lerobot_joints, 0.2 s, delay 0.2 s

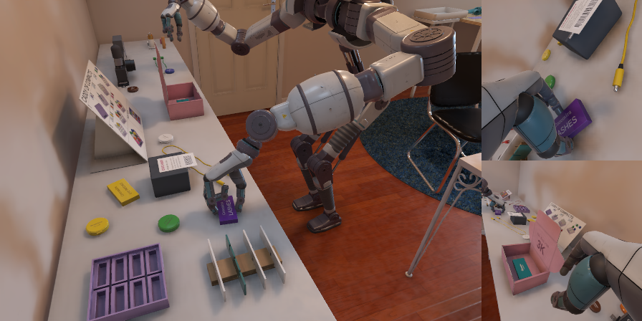R joints 65 47 1 98 88 -94 -15, 705 -389 1079, -3 33 -94, 74 64 20, 22, tips 21 29 153, 22 87 155, 8 54 93. L joints 121 77 -113 92 53 -37 24, 754 630 840, 7 34 -94, -99 14 -2, 29, tips 19 -20 153, 23 -84 154, 9 -54 86. Torso joints 418. Base. Camera 905 1279 1448, -25 -79 -56, -95 32 -2
{"right_j1.pos": 65.3, "right_j2.pos": 46.7, "right_j3.pos": 1.5, "right_j4.pos": 97.6, "right_j5.pos": 88.0, "right_j6.pos": -93.9, "right_j7.pos": -15.0, "right_grip.pos": 18, "right_thumb_x.pos": 21.1, "right_thumb_y.pos": 28.7, "right_thumb_z.pos": 153.4, "right_index_x.pos": 22.5, "right_index_y.pos": 86.8, "right_index_z.pos": 154.7, "right_middle_x.pos": 8.5, "right_middle_y.pos": 54.4, "right_middle_z.pos": 92.9, "left_j1.pos": 120.7, "left_j2.pos": 76.6, "left_j3.pos": -112.5, "left_j4.pos": 92.3, "left_j5.pos": 53.4, "left_j6.pos": -36.9, "left_j7.pos": 24.1, "left_grip.pos": 24, "left_thumb_x.pos": 18.9, "left_thumb_y.pos": -19.6, "left_thumb_z.pos": 152.9, "left_index_x.pos": 22.7, "left_index_y.pos": -84.4, "left_index_z.pos": 154.3, "left_middle_x.pos": 8.7, "left_middle_y.pos": -53.9, "left_middle_z.pos": 85.6, "t1.pos": 417.5, "forward.pos": 0.0, "left.pos": 0.0, "turn_left.pos": 0.0}

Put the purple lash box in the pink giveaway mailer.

{"right_j1.pos": 65.2, "right_j2.pos": 46.8, "right_j3.pos": 1.6, "right_j4.pos": 97.7, "right_j5.pos": 88.1, "right_j6.pos": -93.9, "right_j7.pos": -15.0, "right_grip.pos": 18, "right_thumb_x.pos": 21.1, "right_thumb_y.pos": 28.5, "right_thumb_z.pos": 152.8, "right_index_x.pos": 22.3, "right_index_y.pos": 87.0, "right_index_z.pos": 154.7, "right_middle_x.pos": 8.4, "right_middle_y.pos": 54.6, "right_middle_z.pos": 93.6, "left_j1.pos": 121.8, "left_j2.pos": 77.5, "left_j3.pos": -111.1, "left_j4.pos": 94.7, "left_j5.pos": 53.6, "left_j6.pos": -39.6, "left_j7.pos": 23.8, "left_grip.pos": 12, "left_thumb_x.pos": 22.7, "left_thumb_y.pos": -34.8, "left_thumb_z.pos": 150.9, "left_index_x.pos": 24.4, "left_index_y.pos": -71.7, "left_index_z.pos": 151.6, "left_middle_x.pos": 8.7, "left_middle_y.pos": -54.0, "left_middle_z.pos": 80.9, "t1.pos": 417.4, "forward.pos": 0.1, "left.pos": 0.1, "turn_left.pos": 0.0}
